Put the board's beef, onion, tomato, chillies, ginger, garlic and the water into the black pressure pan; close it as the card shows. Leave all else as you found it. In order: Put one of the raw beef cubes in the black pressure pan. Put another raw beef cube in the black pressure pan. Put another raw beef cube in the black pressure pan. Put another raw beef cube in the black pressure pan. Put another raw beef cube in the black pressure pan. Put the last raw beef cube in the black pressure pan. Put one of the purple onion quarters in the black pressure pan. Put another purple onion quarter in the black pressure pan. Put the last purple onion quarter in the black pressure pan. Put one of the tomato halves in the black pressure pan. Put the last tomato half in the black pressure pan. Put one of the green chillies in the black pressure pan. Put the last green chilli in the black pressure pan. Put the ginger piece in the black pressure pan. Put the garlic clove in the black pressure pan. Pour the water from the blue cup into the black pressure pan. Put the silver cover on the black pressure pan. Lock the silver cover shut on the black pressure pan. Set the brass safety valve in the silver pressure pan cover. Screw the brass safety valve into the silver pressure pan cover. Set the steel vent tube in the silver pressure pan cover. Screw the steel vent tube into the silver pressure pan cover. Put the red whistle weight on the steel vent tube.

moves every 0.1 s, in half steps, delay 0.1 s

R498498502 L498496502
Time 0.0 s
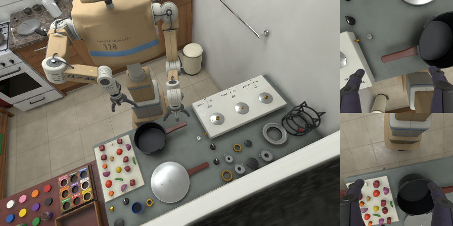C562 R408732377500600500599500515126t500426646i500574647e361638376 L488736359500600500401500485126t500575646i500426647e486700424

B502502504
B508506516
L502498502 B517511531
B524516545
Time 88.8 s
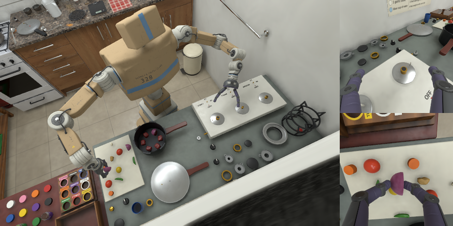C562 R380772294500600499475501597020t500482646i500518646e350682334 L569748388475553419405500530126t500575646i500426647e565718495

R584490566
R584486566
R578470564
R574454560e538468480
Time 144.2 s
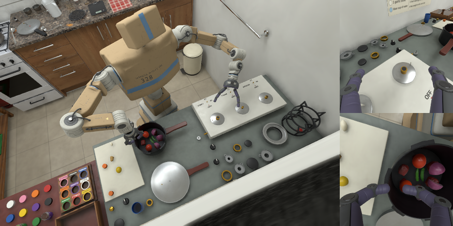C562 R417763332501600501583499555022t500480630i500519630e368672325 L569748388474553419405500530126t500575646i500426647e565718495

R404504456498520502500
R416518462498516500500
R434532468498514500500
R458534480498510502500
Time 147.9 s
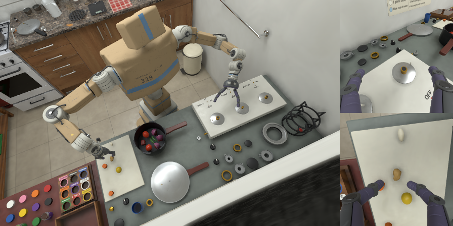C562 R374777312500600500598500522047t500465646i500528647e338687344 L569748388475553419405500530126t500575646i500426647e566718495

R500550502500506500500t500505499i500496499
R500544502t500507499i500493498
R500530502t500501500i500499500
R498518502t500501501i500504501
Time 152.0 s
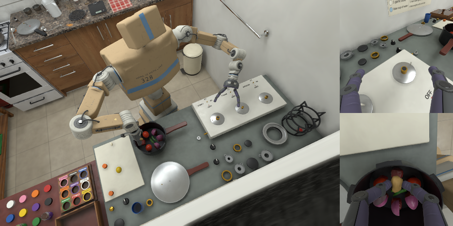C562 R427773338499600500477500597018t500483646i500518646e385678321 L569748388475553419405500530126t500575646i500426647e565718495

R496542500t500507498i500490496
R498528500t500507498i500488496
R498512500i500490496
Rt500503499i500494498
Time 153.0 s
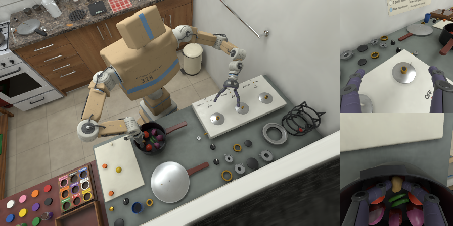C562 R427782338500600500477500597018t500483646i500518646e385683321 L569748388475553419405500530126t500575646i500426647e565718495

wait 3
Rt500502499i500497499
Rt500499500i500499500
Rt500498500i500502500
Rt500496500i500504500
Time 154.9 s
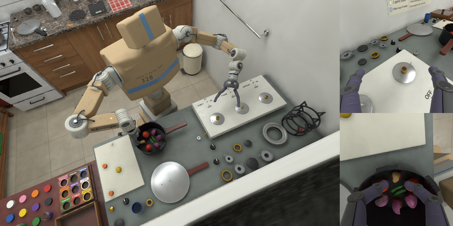C562 R420763338500600500490500599032t500476646i500524646e373673324 L569748388474553419405500530126t500575646i500426647e565718495

R402494504500554502500
R396500502500556502500
R404514502502552502500
R418538504502546500500
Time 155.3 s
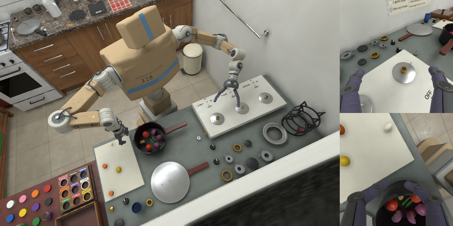C562 R399764339500600500529500596032t500476646i500524646e350679333 L569748388475553419405500530126t500575646i500426647e565718495

R420544500500546502500
R414528496500550502500
R410516496500554502500e424528582
R414506498498550502500e440512578
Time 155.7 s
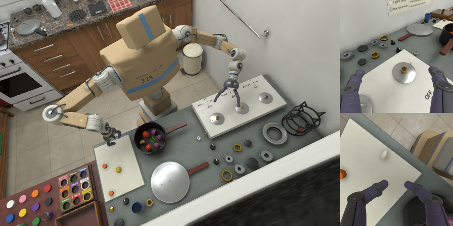C562 R381771338500600501562499578032t500476646i500524646e333688350 L569748388475553419405500530126t500575646i500426647e565718495

R428502498498540502500e458498562
R452500498500528502500e476492538
R476498500500514502500
hold
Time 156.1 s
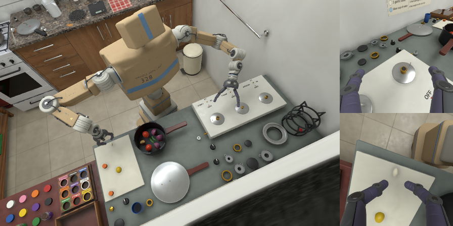C562 R370772338500600501578499562032t500476646i500524646e327687360 L569748388475553419405500530126t500575646i500426647e565718494

hold
R500498502500500500500
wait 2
R500506502500506500500
R500518502500512500500
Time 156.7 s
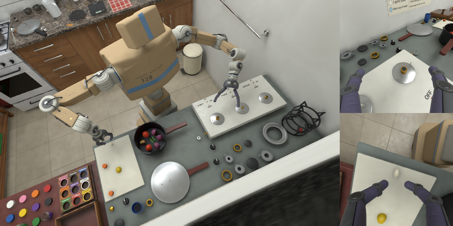C562 R370773337499600501579500561032t500476646i500524646e327687360 L569748388475553419405500530126t500575646i500426647e565718494

R498536502500516500500
R498548502500518500500
R500550502498512500500
R500546502
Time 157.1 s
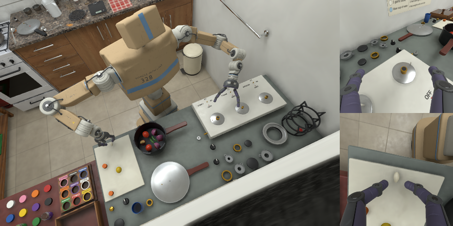C562 R370782338499600502586500552032t500476646i500524646e328687356 L569748388475553419405500530126t500575646i500426647e565718494

R498532502
R498520504
hold
R500500502500502498500
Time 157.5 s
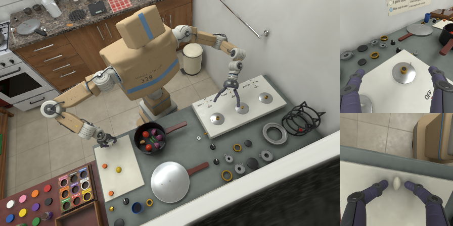C562 R370788338499600501586500552032t500476646i500524646e329687355 L569748388475553419405500530126t500575646i500426647e565718494

Rt500501500i500499500
R500500502500500500500t500504499i500494499
Rt500507498i500490497
Rt500509498i500488497
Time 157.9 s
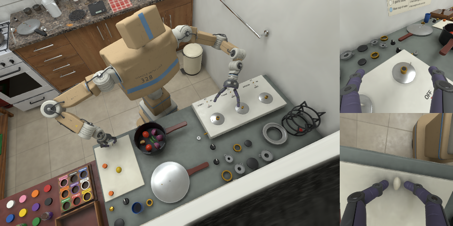C562 R370788338499600501586500551024t500479645i500520645e330687355 L569748388475553419405500530126t500575646i500426647e565718494

Rt500508498i500490497
Rt500506499i500493499
R498496502t500505499i500494499
hold
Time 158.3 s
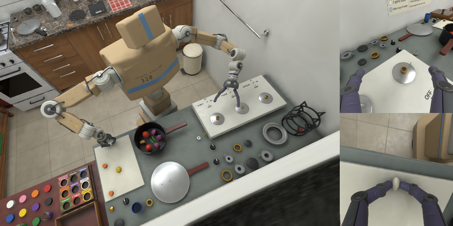C562 R370788338499600501586500551011t500485644i500512644e329687355 L569748388475553419405500530126t500575646i500426647e565718494

R500494500t500505499i500493498
R500484500t500505499i500492498
R502470502
R508444504500502500500t500506498i500492497
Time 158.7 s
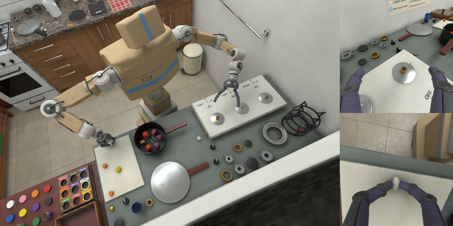C562 R370785338500600501586500551010t500486645i500512645e329687356 L569748388475553419405500530126t500575646i500426647e565718494

R520424504500508500500t500507498i500491497
R552436504500520500500
R584456506500530500500
R602468506500536500500i500490496
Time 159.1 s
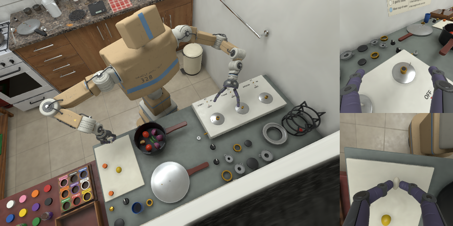C562 R381772338500600501592500539009t500486645i500512645e333686350 L569748388475553419405500530126t500575646i500426647e565718494

R604468508500538500500
R596456510502534500500e592474418 Le500500500
R584446508502530500500e584458434
R586456510500532500500e598454442
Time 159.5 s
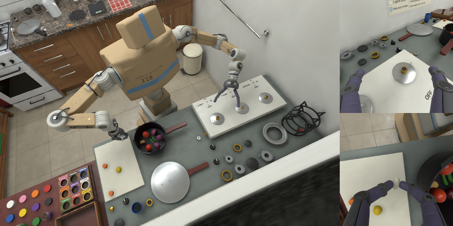C562 R401763339500600501599500515009t500486645i500512645e352681332 L569748388475553419405500530126t500575646i500426647e565718495

R598478516500536500500e622454446
R608492518500538498500e636448458
R604500516500538498500e630452476
R594522514500534498500
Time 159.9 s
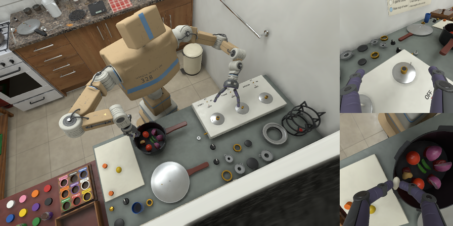C562 R423761342499600500599501489009t500486645i500512645e380670323 L569748388475553419405500530126t500575646i500426647e565718495

R578548512500528498500
R548576508500516498500
R518596502500506498500
R500590500
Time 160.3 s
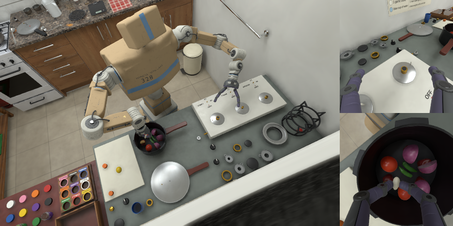C562 R435776344499600500597501476009t500486645i500512645e396680321 L569748388475553419405500530126t500575646i500426647e565718495

R494572500
R494550500
R496534500
R498516500
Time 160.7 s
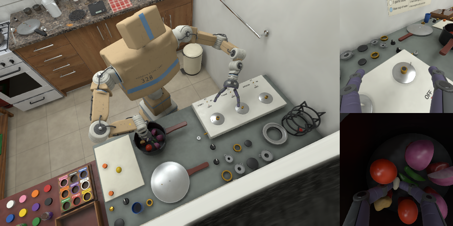C562 R435788344499600500597501476009t500486645i500511644e397689321 L569748389475553419405500530126t500575646i500426647e565718495

hold
hold
hold
Rt500506498i500492497 L508500504500492500500t500496500i500505500
R498496502t500502499i500497499 L520504508500482500500t500488500i500512500
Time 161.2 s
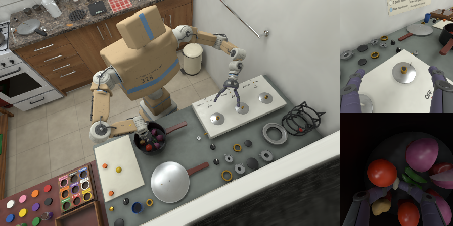C562 R435789344500600500597500476009t500486645i500511645e397689321 L569748388475553419404500529126t500574646i500426647e565718495

R498488502t500499500i500501500 L530508512500472500500t500488500i500512500
R498474502t500497500i500503500 L540510514500466500500t500490500i500511500
R498454500t500495500i500504500 L544510516500464498500t500493500i500511500
R498434500 L542510516500462498500t500495500i500511500
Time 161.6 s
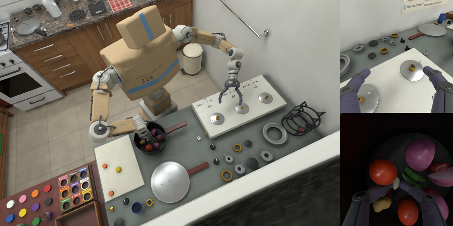C562 R435785344500600500597500476013t500483645i500513645e396686321 L578751391493553416400499508104t500561646i500440647e562720501

R496414502i500504500 L542510514500462500500t500495500i500504500
R496402498t500498500i500504501 L544510514498462500500t500494500i500504500
R496400486i500504501e480420510 L544512514500462498500t500501500i500505500
R494404474i500503501e474414516 L542512514500462498500t500490501i500523499
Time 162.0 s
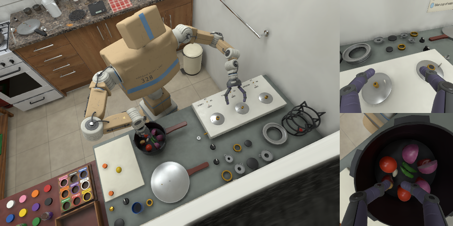C562 R435767343500600500597500476022t500479645i500518645e392672322 L588754394516553417402499480089t500554646i500448647e559723505

R492408456i500502501e464422520 L544512514500462500500t500498500i500501500
R492418442e462440520 L544510512500462500500i500498500
R492430442500500500500e468456518 L544510512500462498500t500501499i500489500
R492444452e482470514 L542512512500464498500
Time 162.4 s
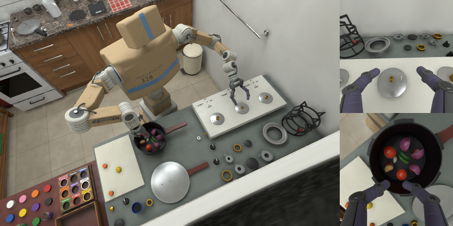C562 R434748333500600500597500476025t500479645i500520647e383658326 L599757397539553425411499454081t500551647i500454647e556727503

R494458466t500500501e490478510 L544512514500462498500
R496474482e498484506 L542510512500464498500
R498488492e502490504 L534508510500470500500
L526504508500476500500
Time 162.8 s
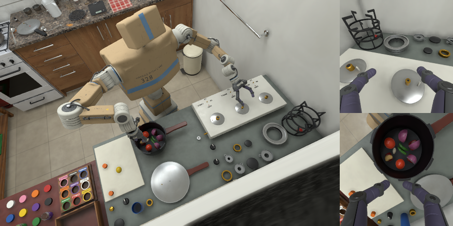C562 R433741327500600500597500476025t500479646i500520647e381654328 L609760400557553438426500432084t500550646i500450647e554733499

L512502506500486500500
hold
hold
hold
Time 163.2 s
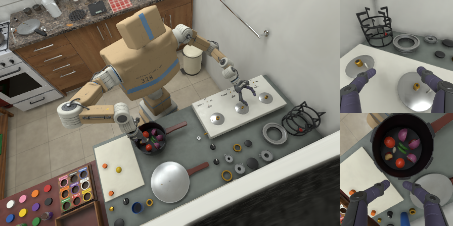C562 R433741326500600500597500476025t500479646i500520647e381654328 L612761401562553443433500426084t500550646i500450647e553734498

hold
hold
L498494502
L498492502
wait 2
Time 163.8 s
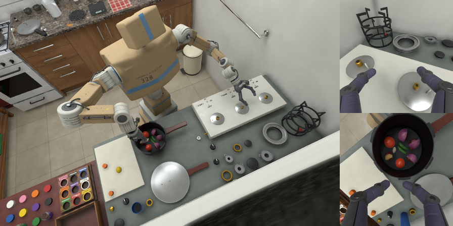C562 R433741326500600500597500476025t500479646i500520647e382654328 L612760401562553443432500426084t500550646i500450647e553734498

hold
B500500498
B500500494
B500500487
B501500479
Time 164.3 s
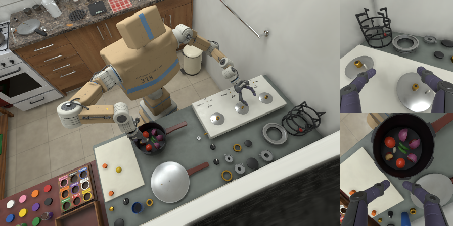C562 R431741327500600500597500474025t500479646i500520647e379654329 L612760398562553442431500427084t500550646i500450647e554734495

B501501472
B501501465
B501501459
B501500453
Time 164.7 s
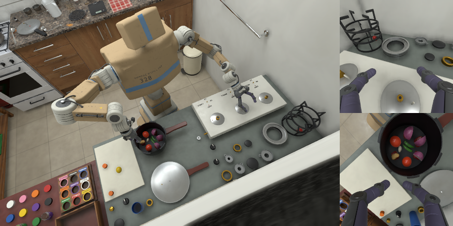C562 R421741328500600500594500466025t500479646i500520647e369654336 L607761383556553436425500434084t500550646i500450647e560734484

B501501447
B502501441
B502501437
B502501433
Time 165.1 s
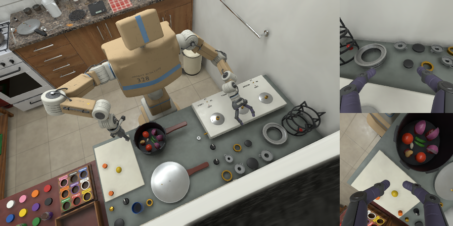C562 R403741333500600500587500450025t500479646i500520647e352654350 L596760356545553428415500447084t500550646i500450647e566734462

B502501428
B502501423
B502501422
B502501419
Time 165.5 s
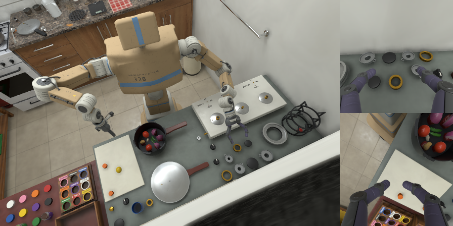C562 R381741344500600500574500433025t500479646i500520647e335654373 L574760324528553420406500467084t500550646i500450647e569734433

B502501419
B503501416
B503501414
B502501415
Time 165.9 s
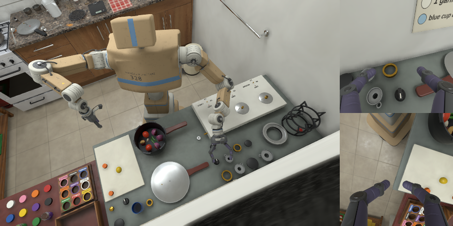C562 R360741362500600500555500416025t500479646i500520647e322654401 L542760295507553416400500492084t500550646i500450647e564734402

B502501417
B502501418
B502501422
B502501424
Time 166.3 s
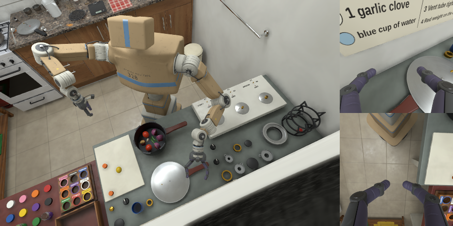C562 R344741385500600500532500405025t500479646i500520647e317654432 L503760274486553417401500517084t500550646i500450647e551734373

B502501427
B502501430
B502501435
B502501439
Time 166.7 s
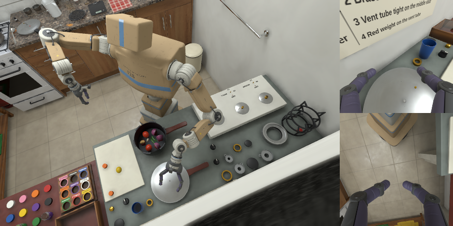C562 R335741407500600500511500401025t500479646i500520647e319654458 L467760264468553422407500538084t500550646i500450647e535734351

B501501443
B501501449
B501501457
B501501463
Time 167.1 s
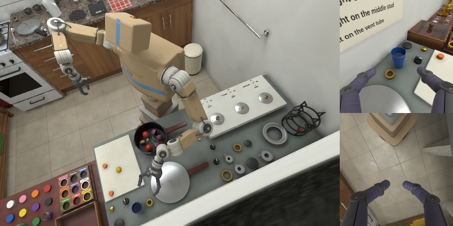C562 R332741425500600500494500400025t500479646i500520647e324654477 L438760263456553428415500552084t500550646i500450647e521734338

B501501469
B501500477
B500500483
B500500491
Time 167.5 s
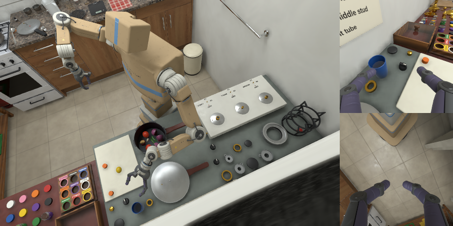C562 R331741434500600500486500401025t500479646i500520647e327654486 L423760263449553432420500560084t500550646i500450647e513734332

hold
hold
L508500494
L518504486
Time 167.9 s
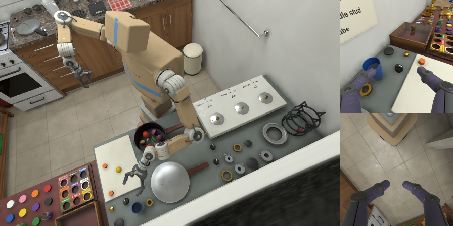C562 R331741435500600500485500401025t500479646i500520647e328654487 L422761264449553433420500560084t500550646i500450647e513734331

L530510472
L544516456
L550518450
L548518454
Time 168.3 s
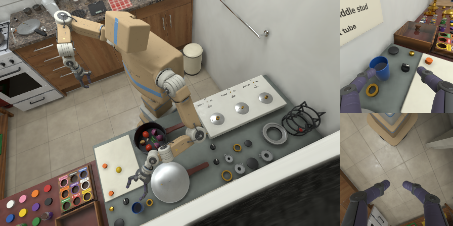C562 R331741435500600500485500401025t500479646i500520647e328654487 L429764256449553433420500561084t500550646i500450647e517731331

L536512466e510486492
L524506478
L512500492
hold
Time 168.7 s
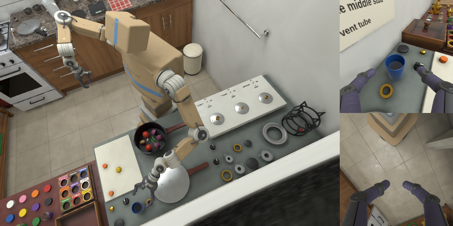C562 R331741435500600500485500401025t500479646i500520647e328654487 L436767249449553433420500561084t500550646i500450647e519729330

hold
hold
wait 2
L498496504
hold
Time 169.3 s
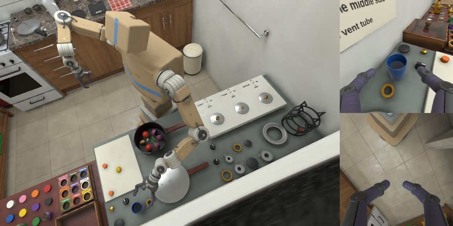C562 R331741435500600500485500401025t500479646i500520647e328654487 L436767249449553433420500560084t500550646i500450647e519729330

hold
hold
L496504498
L494514492
L490524488498500500500
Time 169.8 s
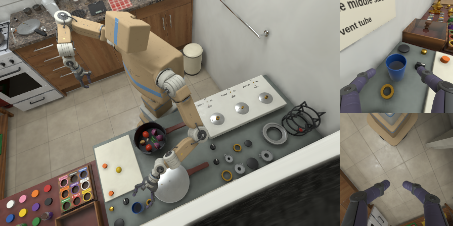C562 R331741435500600500485500401025t500479646i500520647e328654487 L435769248449553433420500560084t500550646i500450647e517730330

L486530484
L484530482
L486530482
L486532482
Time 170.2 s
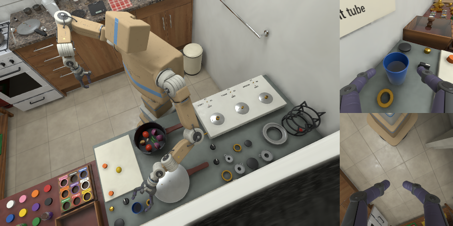C562 R331741435500600500485500401025t500479646i500520647e328654487 L431776244449553432420500561084t500550646i500450647e510733330

L486528482
L488522488
L492514492
L496506496
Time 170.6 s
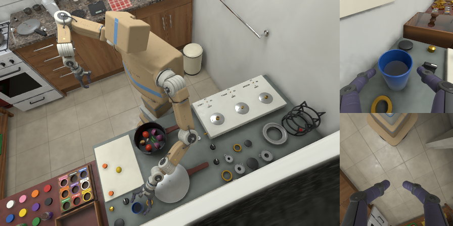C562 R331741435500600500485500401025t500479646i500520647e328654487 L429782240449553432420500561084t500550646i500450647e503735329

hold
hold
Lt500493500i500504500
hold
Li500504500
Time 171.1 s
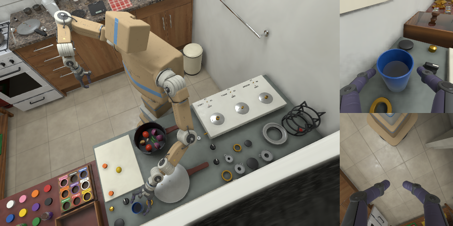C562 R331741435500600500485500401025t500479646i500520647e328654487 L428782240449553432420500560082t500549646i500450647e503735329

Lt500499500i500504500
Li500505500
hold
Lt500496500i500505500
Li500505500
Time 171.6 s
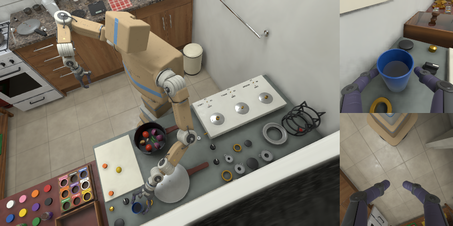C562 R331741435500600500485500401025t500479646i500520647e328654487 L428782240449553432420500560069t500544646i500458647e503735329

Lt500495500i500505500
Lt500495500i500505500
Lt500495500i500505500
Lt500495500i500505500
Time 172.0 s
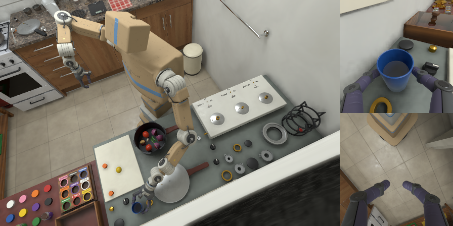C562 R331741435500600500485500401025t500479646i500520647e328654487 L428782240449553432420500560057t500537646i500464647e503735329

Lt500495500i500505500
Lt500495500i500505500
Lt500499500i500501500
Lt500495499i500508498
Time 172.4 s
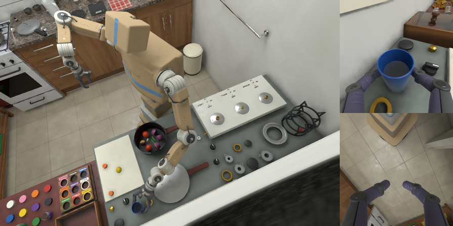C562 R331741435500600500485500401025t500479646i500520647e328654487 L428782240449553432420500560051t500534646i500466647e503735329

Lt500491498i500514497
Lt500488497i500518495
Li500517496
Lt500488497i500518496
